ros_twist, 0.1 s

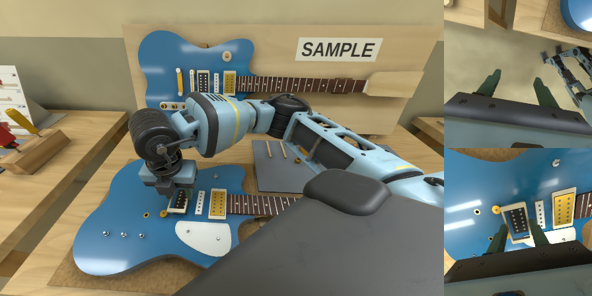R 412 -48 934, 0 0 -100, -58 -82 0, 46. L 354 400 1031, 0 0 -100, -59 -81 0, 70. Base. Head -32 45. Camera 187 -43 1303, 60 -37 -71, -53 -85 0

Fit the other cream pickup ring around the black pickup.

right_twist: {linear: {x: -0.013, y: 0.000, z: -0.060}, angular: {x: 0.00, y: 0.00, z: 0.00}}
right_gripper: {position: 0.036}
left_twist: {linear: {x: 0.000, y: 0.000, z: 0.000}, angular: {x: 0.00, y: 0.00, z: 0.00}}
left_gripper: {position: 0.069}
cmd_vel: {linear: {x: 0.000, y: 0.000}, angular: {z: 0.00}}
head: {pan: 0.00, tilt: 0.00}
